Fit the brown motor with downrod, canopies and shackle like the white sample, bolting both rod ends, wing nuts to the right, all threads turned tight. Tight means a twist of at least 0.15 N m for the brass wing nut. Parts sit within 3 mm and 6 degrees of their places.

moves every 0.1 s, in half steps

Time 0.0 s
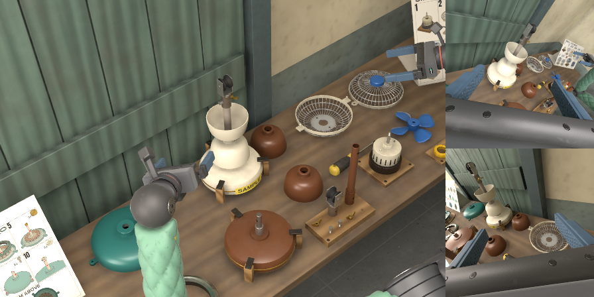C545 R597784611406529519521506598110e725867608 L466765512525533591595471485110e469856404

R504498499 L504496499
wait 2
L502498498
R502498498e499502494 Le504502501
Re500500492
hold
Re504500491 Le507502503
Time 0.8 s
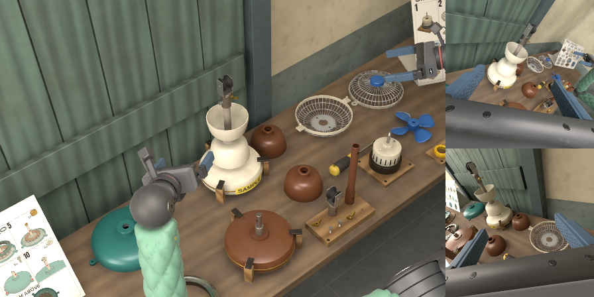C545 R597784611406529518521506598110e725867607 L465765512525533591595472485110e470856404

Re504498489 Le509500504
Re506496487 L504496499e511500504
Re506498487 Le511502502
Re508496486 Le511500502
Re507496484 Le513498502
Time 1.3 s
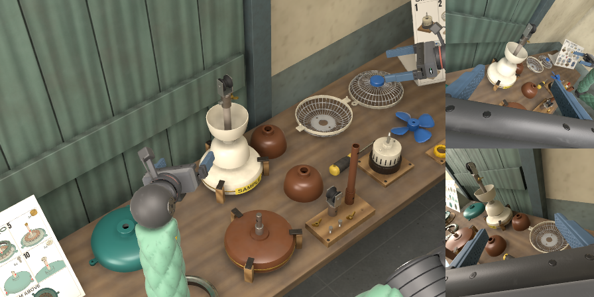C545 R597784611406529519521506598110e728865604 L466765512525533591595471485110e472856405

R504500499e509494482 Le514498501
Re511494482 Le515498503
Re511492482 Le517498503
R502498500e510490480 Le518496501
Re510490478 L504498499e520496500
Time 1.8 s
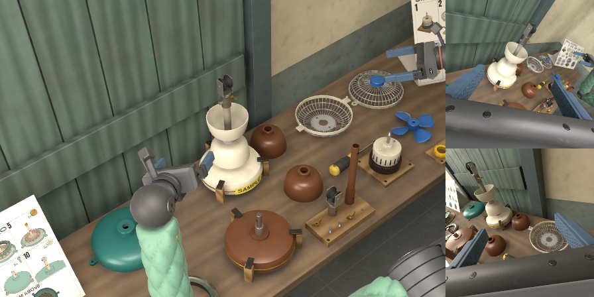C545 R597784611406529519521506598110e731862599 L466765512525533591595471485110e477856405

Re512488477 Le521496502
Re514488477 Le521494502
Re512486475 Le522494500
Re513486473 Le524492499
Re513482473 Le526490499
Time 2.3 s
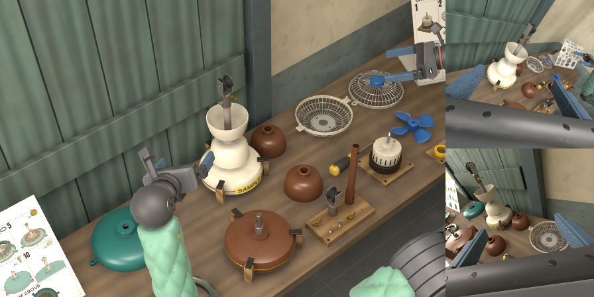C545 R597784611406529519521506598110e735858593 L466765512525533591595471485110e483854406

Re513482473 Le526490499
Re513482473 Le526490499
Re513480473 Le526488499
Re513480473 Le528488497
Re513480473 Le526486497
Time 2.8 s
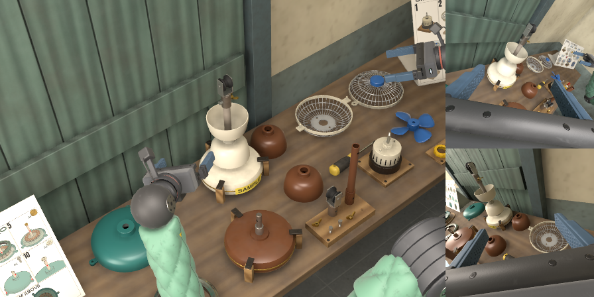C545 R597784611406529518521506598110e740853586 L466765512525533591595472485110e490852405

Re511480473 Le526486497
Re511480473 Le526486497
Re511476473 Le526484497
Re511476473 Le528484497
Re512476475 Le528482497
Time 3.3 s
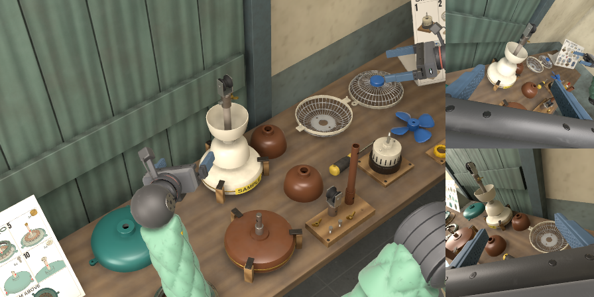C545 R597784611406529519521506598110e744847579 L466766512525533591595471485110e498848404

Re511474473 Le528482497
Re510474476 Le528480497
Re510472476 Le528480497
Re510472476 Le526478497
Re510472476 Le528478497
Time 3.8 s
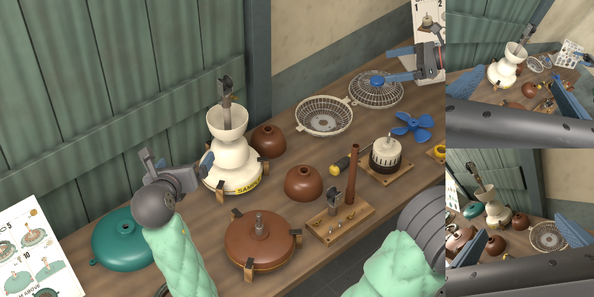C545 R597784611406529519521506598110e748839571 L466765512525533591595471485110e506843403

Re510470476 Le526478497
Re508470478 Le526478497
Re508470478 Le526476497
Re508470478 Le526476497
Re506468480 Le526474497
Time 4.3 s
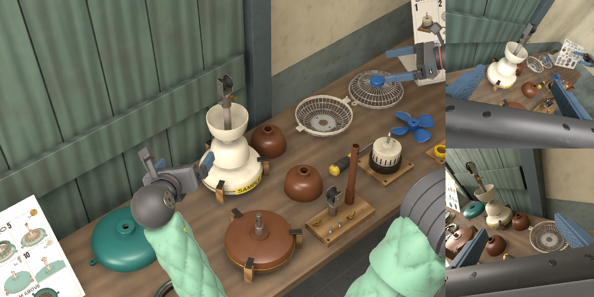C545 R597784611406529518521506598110e752831565 L466766512525533591595472485110e514838401

Re506468480 Le524474498
Re506468480 L502496500e524474498
Re506468480 Le524474499
Re507466482 Le524472499
Re505466483 Le526472497
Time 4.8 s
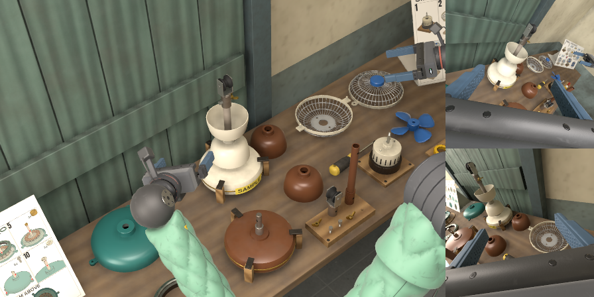C545 R597784611406529518521506598110e754822559 L465765512525533591595471485110e521831400

Re505466485 Le524472498
Re504470487 L504496497e520476498
R504496499e502474489 Le516478501
Re500478492 Le513480502
Re501478494 Le510480500
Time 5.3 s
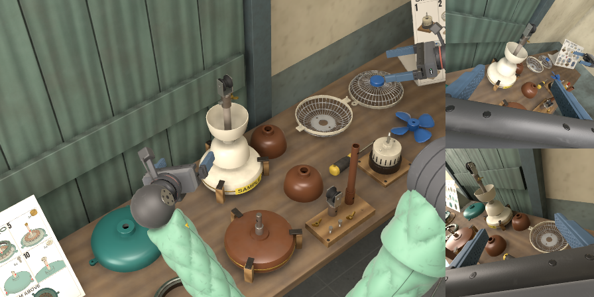C545 R597784611406529519521506598110e756815555 L466765512525533591595472485110e528825399

Re501480494 Le510482500
Re499482494 Le509484502
Re499484496 L504494499e507486503
Le505488503
hold
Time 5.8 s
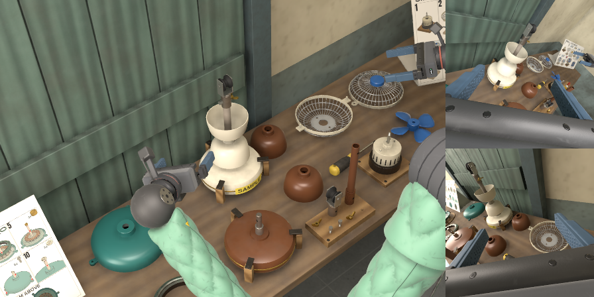C545 R597784611406529519521506598110e758810553 L466765512525533591595471485110e531821398

Re498490500 Le502490502
hold
hold
hold
hold
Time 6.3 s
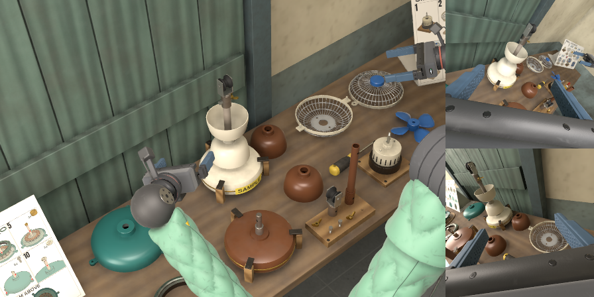C545 R597784611406529518521506598110e758809552 L466765512525533591595471485110e532820398

hold
R494510471501496496485 L531516502489504506486
R485524440502490491466 L562540507478508512464
R477538413502486487500 L591562509467512518500e506480454
R475544399501484486469 L603570509463514521463e501476453
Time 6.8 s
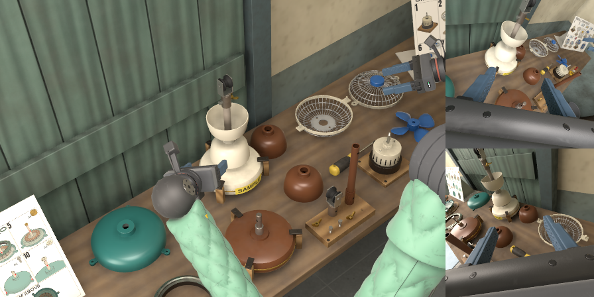C545 R593790598407535512514504599066e757810551 L479775514526551582596478483066e533818392

R474548393501482484500 L610574510459514522500e489474453
R474550393503482483489 L610576510459514522489e476472462
R472548395503482483500 L606574511459514522500e469470473
R472548393501480484496 L607574508459514522489e461470487
R471548391501480484500 L609574508457516522500e452474503
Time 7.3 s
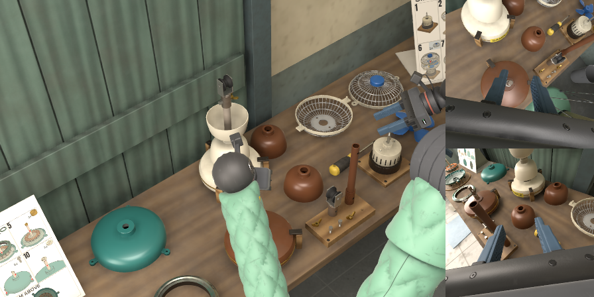C545 R586804570413549498498501600050e752815546 L507796517521582554597490477039e529811382

R474548395503482483500 L607574506457516522491e445480523
R479540408501484486500 L607572506457514522500e447488543
R485528432500488490500 L605568507459514522500e455500563
R495514460501492494500 L607568508459516522500e465512582
L605566509459516522500e473520595
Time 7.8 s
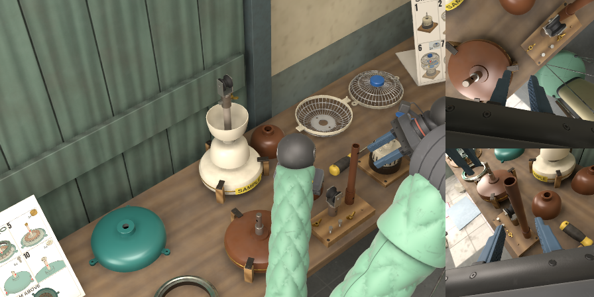C545 R581812552419557490488499599050e745819543 L534816520508598517594498466030e517809393

L587552508467512518500e462504589
R502498500 L570542505474510513500e449488577
L539522501485504507500e462486546
L516506497494502501500
L504498497
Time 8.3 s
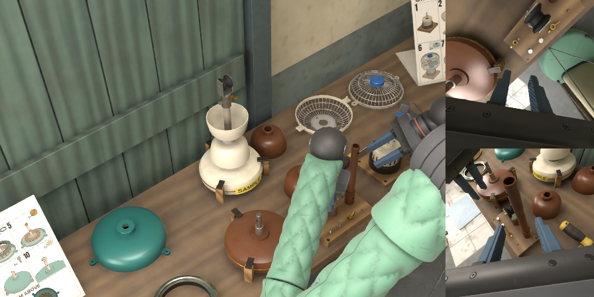C545 R581812552419557490487500599050e745819543 L546823521499600500592501461030e508808408

hold
hold
hold
R504496501 L502496500
L504494499
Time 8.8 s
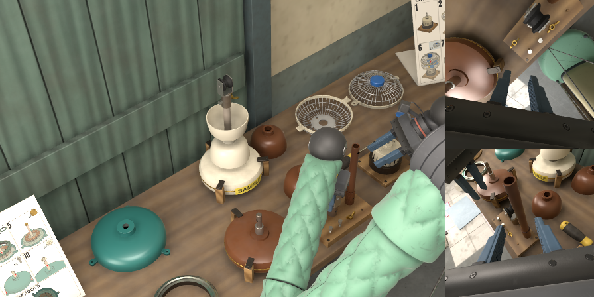C545 R581812552419557490487500599050e745819543 L546823521500600500592500461030e508808408

R504496499
hold
hold
R487508496500500500497 L509520504500500500497e477486508
R469522496 L518546507e455466511
R452534495500500500494 L522568510e442456517
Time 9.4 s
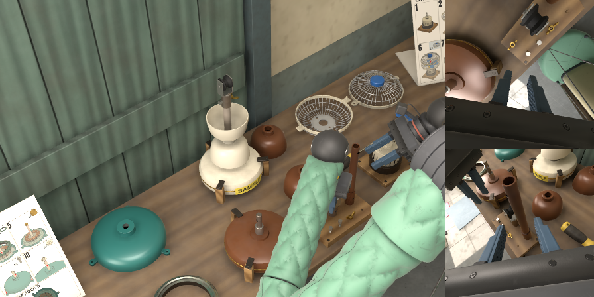C545 R578814552419557490487500599047e742821543 L548828522499600500592500461027e504805409

R446538494500500500493 L525578512500498498496e447458522
R452534493 L524578510e477484519
R462526493 L522568508
R477516494 L517552503
R487508498500502500500 L508534500
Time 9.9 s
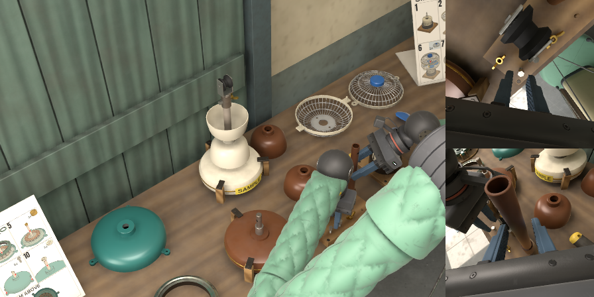C545 R566823550419557490487500599040e731825540 L553847524500600499592499462023e499801411

L504522499
R500498498 L502516500
hold
hold
R502498500500500500460 L502498500500500502477
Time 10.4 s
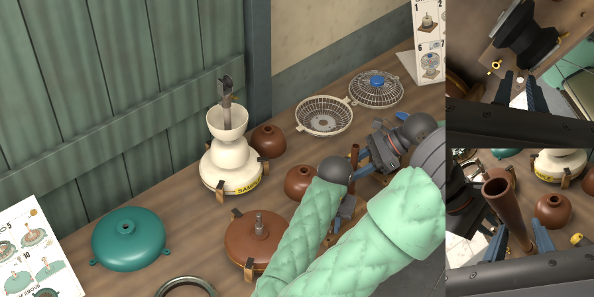C545 R565823550419558490488500599040e730826539 L553851524500600500592499462023e500802411

L502498500
hold
R504496499
hold
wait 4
R504494497
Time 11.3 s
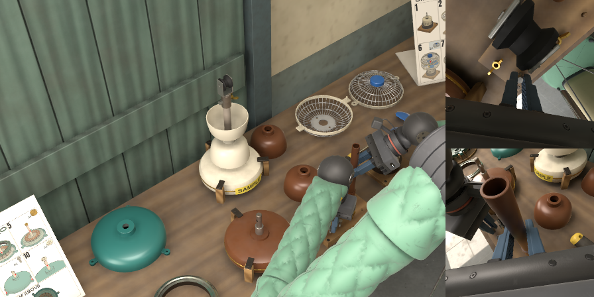C545 R566823550419558490488500599020e730826539 L553851524500600500592500462009e500802411

L502496498
hold
hold
hold
R502472498 L504474499
R502444498 L500452498502502498500
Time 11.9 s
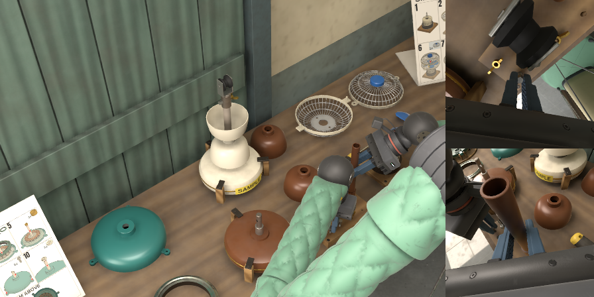C545 R566822550419558490488500599020e730826540 L553849524500600500592500462009e500802411

R499416496500494500500 L486438490508510486500
R492402491500486502500 L472438479515518473500
R476386480500470502500 L458442471521526461500e439404414
R461384469500452500500 L453452466524532457500e442388407
R453380464500440500500 L449456465526534454500
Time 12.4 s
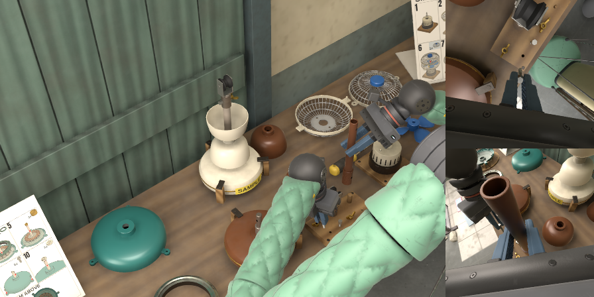C545 R560797546423558474468500595020e716820558 L545835519525596511582485444009e487782395

R450380463500436500500 L446456463528534452500
R443392458500434502500e355436597 L442456464530532452500
R432410452500430502500e340440571 L438460465533528451500e476400439
R420440444500430502500e332444546 L431468468538520452500e499438443
R414468443500434502500e333446523 L426478473539512456500e523486447
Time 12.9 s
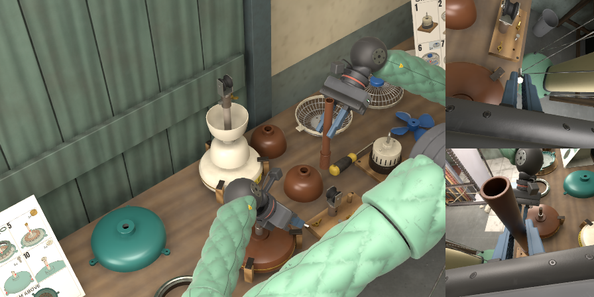C545 R543773534451558435420500560020e679804580 L529825510566571524555476420009e478752376

R408500442500436500500e339454500 L417488479543504457500e549540448
R404522445500440500500e344456485 L411498482545496459500e573590456
R400536444500442502500e344456470 L404508486549488458500e591622466
R402544447500448502500e350452461 L402514490549482460500
R411548452500452500500 L409516495546480461500
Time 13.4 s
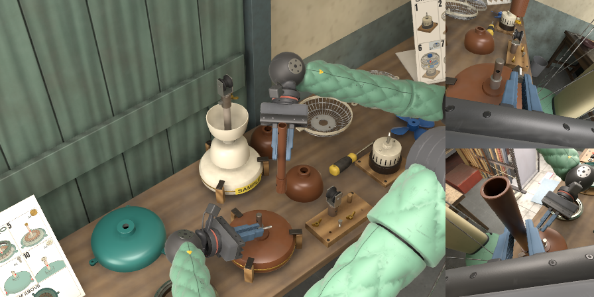C545 R517780519493557418400500509020e639793575 L503826506583527550553492416009e497771365

R425550459502458500500e381434476 L421516501542482464500
R454544474502474502500e421442492 L457510508532486474500
R482532493502490502500e463470499 L499504516
R502516502 L521498514
hold
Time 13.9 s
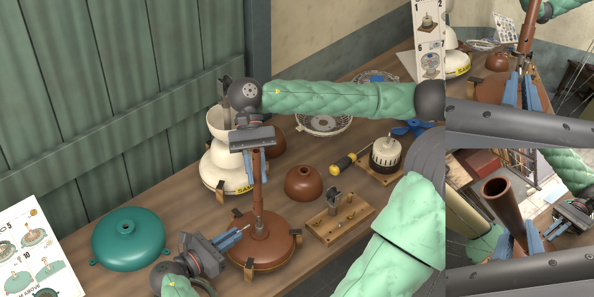C545 R506791513510558419401500488020e624784573 L493828508579500561561500421009e509789369

hold
R502496498500500500500
L502498500
hold
hold
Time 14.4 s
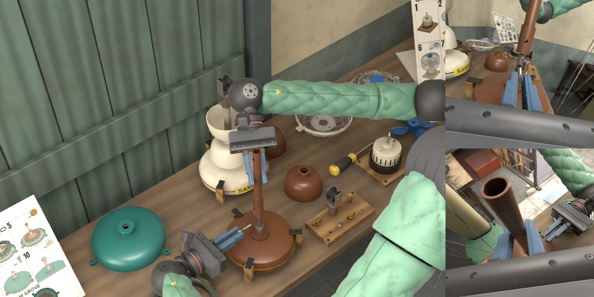C545 R505791513510558419401500488020e624784572 L493829508579500561561500421009e509789369

L504496501
L504496501
hold
hold
hold
R502498500
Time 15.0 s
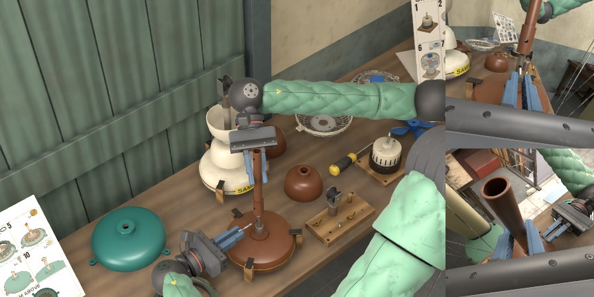C545 R506791513510558419401500488020e624784572 L493828508580500561561500420009e509789369

R504500499 L504496499
R504504499
R504506499
R504506499
R504506499
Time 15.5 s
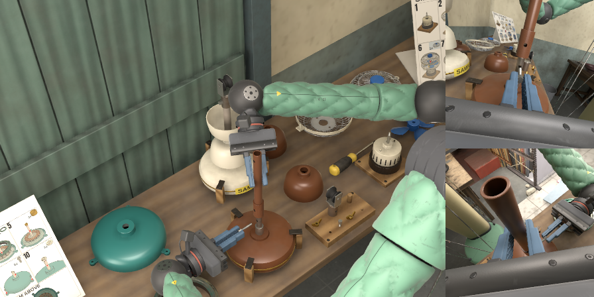C545 R506793513510558419401500488020e625784572 L494828508580500561561500420009e509789369

R504508499
R502508500
R502506500
R504506499
R504508499
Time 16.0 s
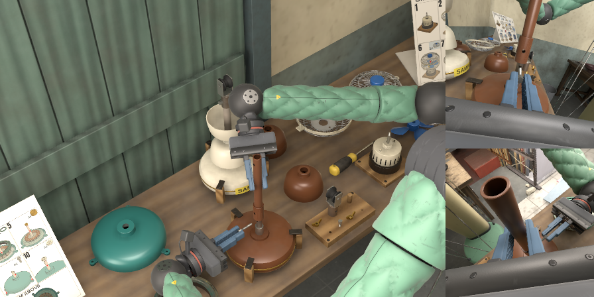C545 R506796513510558419401500488020e625785572 L494828508580500561561500420009e509789369

R504508499
R504506499
R502506500
R502506500
R504506499
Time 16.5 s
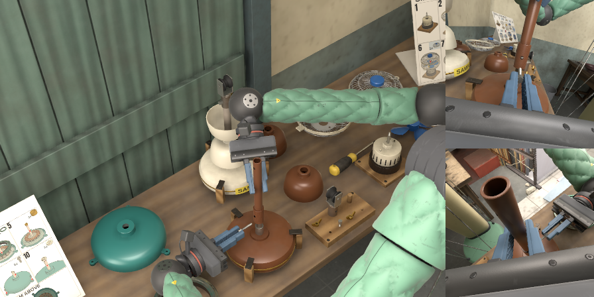C545 R506799513510558419401500488020e625786571 L494828508580500561561500420009e509789369

R504506499
R504508499
R502508500
R502506500
R502506500
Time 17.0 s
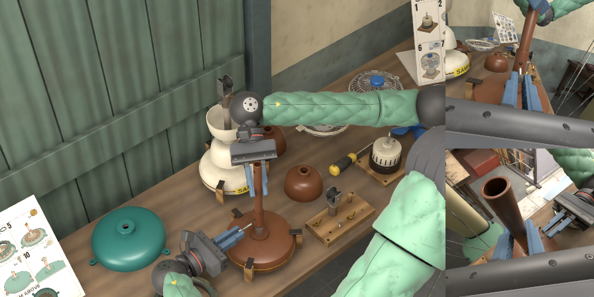C545 R506802513510558419401500488020e626787571 L494828508580500561561500420009e509789369

R504506499
R504506499
R502504500
hold
R502498500500500500500
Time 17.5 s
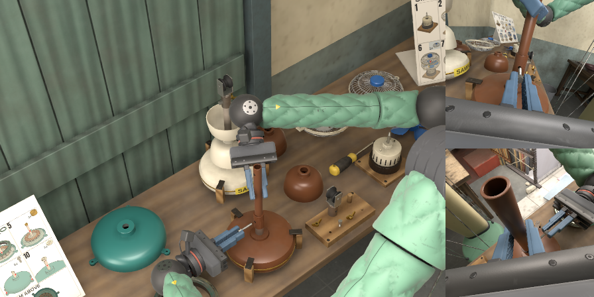C545 R506804513510558419401500488020e626787570 L494828508580500561561500420009e509789369

R504498499
hold
R504496499
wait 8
R504496499500500500526
hold
hold
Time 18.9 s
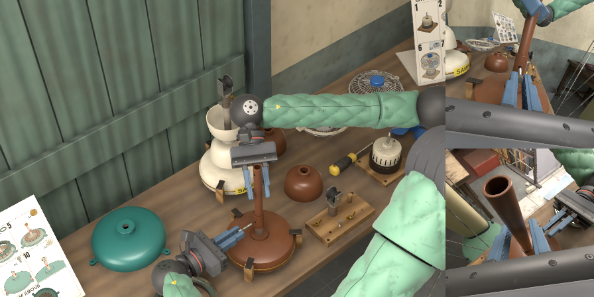C545 R506804513510558419401500488041e626788570 L494828508580500561561500420009e509789369

hold
hold
hold
R501492508
R497476529
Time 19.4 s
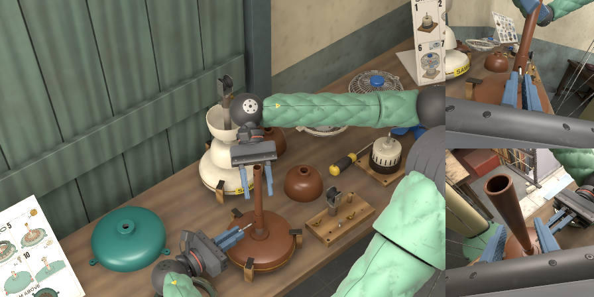C545 R506803515510558419401500488046e626787571 L494828508580500561561500420009e509789369

R501464551504502499496
R515462560513508495500
R536476552527516491489
R560498527542524486500
R576522506552530482496e552482551
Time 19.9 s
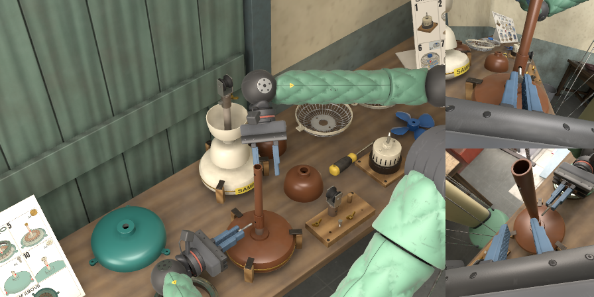C545 R514799526505575434400509503031e633780583 L494828508580500561561500420009e509789369

R581536497556532481500
R577546498556532481497
R569558501556534481500
R564574504556534481496
R556588506556532481500e492494501
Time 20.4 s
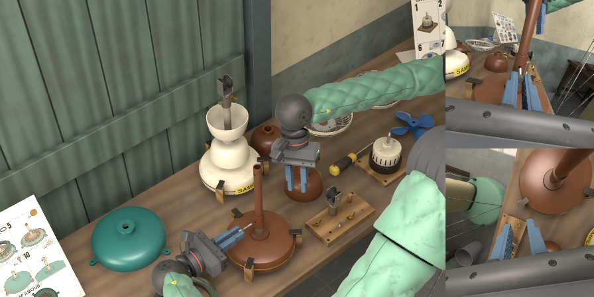C545 R532815527505597477409514539024e643775593 L494828508580500561561500420009e509789369

R552600508557534481500e481504487
R548608505557534481500
R543606504554530482500e452484483
R537592503544526486500e444474486
R526560507533520490500e451472491
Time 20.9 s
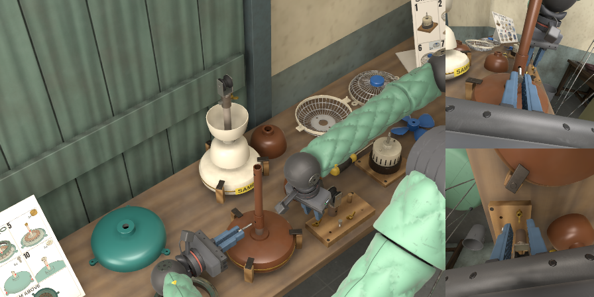C545 R542842529519596519425502566024e636773590 L494828508580500561561500420009e509789370

R515528503e470484491
hold
hold
R504498497
hold
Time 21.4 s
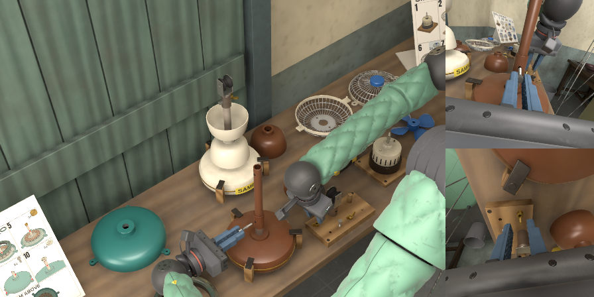C545 R544844529521595523427500568024e633771590 L494828508580500561561500420009e509789370

hold
R500498498
R500500498
hold
hold
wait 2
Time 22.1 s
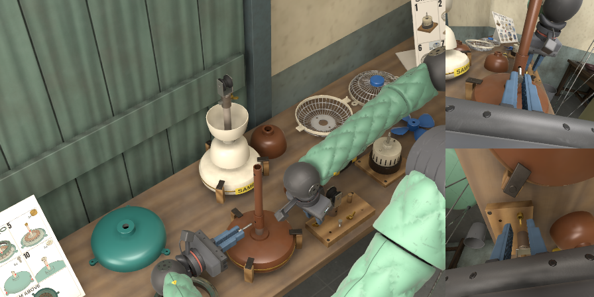C545 R543844529521595523427500568024e633771589 L494828508580500561561500420009e509789370

R504500499 L506498501
R504504501 L509498502
R505508503 L511498504
R505508503 L511496506
R507508503 L511496506
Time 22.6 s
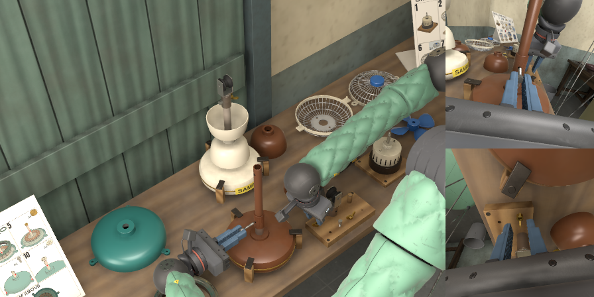C545 R544846530521595523427500568024e633772589 L495829509580500561561500420009e509790370

R507508503 L511498504
R505508503 L511498504
R504508501 L511496504
R504508501 L509496504
R505508503 L511498506
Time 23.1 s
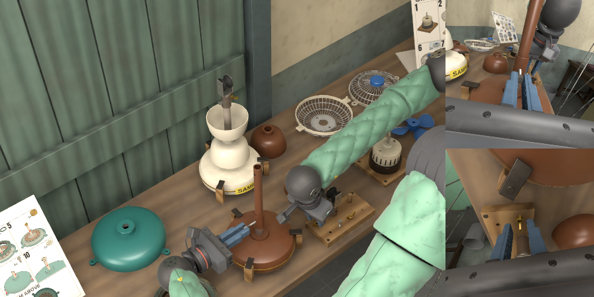C545 R544849530521595523427500568024e634772589 L497829511580500561561500420009e510791370

R505508503 L511498506
R506508501 L511496506
R506508501 L511496506
R505508503 L513496506
R505506503 L513496506
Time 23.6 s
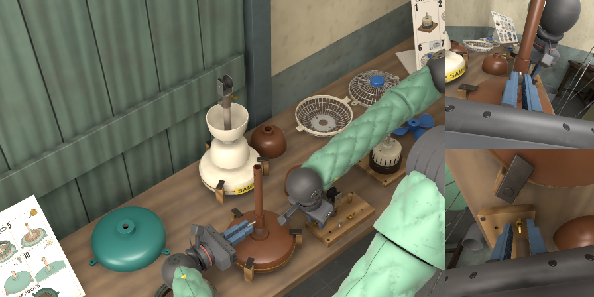C545 R545852531521595523427500568024e635773589 L500829513580500561561500420009e510792371

R504506501 L511496506
L511498506
R504500499 L511498506
R504498499500500500476 L511496504
L509496502
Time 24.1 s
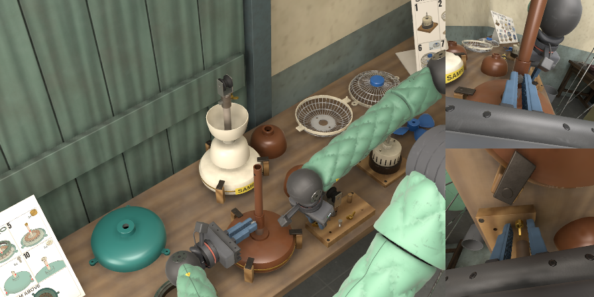C545 R545853532521595523427500568024e635774589 L502829514580500561561500420009e511792372

L507496503
hold
L504496499
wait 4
R502496500
L502498498
hold
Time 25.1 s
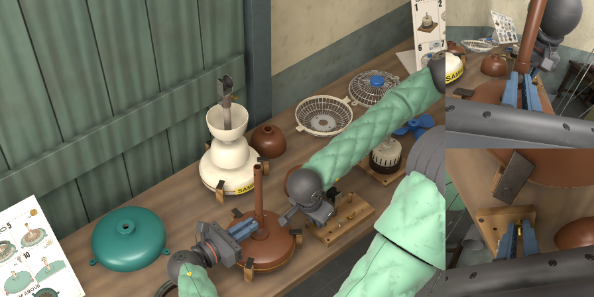C545 R545853532521595523427500568011e635774589 L503829515580500561561500420009e511793372

L502496498
hold
hold
R502478500
R500460500499500504500
R483454497488496523500
